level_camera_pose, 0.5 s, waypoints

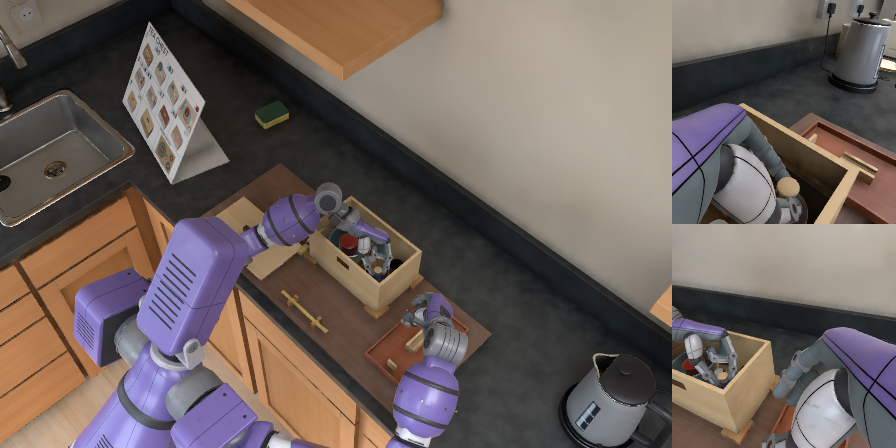R 177 1362 809, -47 81 35, 59 0 81, 34, tips 15 22 125, 23 71 125, 7 72 125, -10 40 66. L 113 1475 1001, 10 78 -62, -99 1 -15, 5, tips 15 -33 124, 16 -61 125, 7 -45 63, -10 -42 56. Base. Camera 1596, 0 79 61, 100 -1 0
R544840452453581535559500581034t500500500i500500500m500500500r500500500 L528869500510578438401501485005t500500500i500500500m500500500r500500500 B500500500

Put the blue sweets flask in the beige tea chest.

L528875500510578438401501485000t501490497i502510497
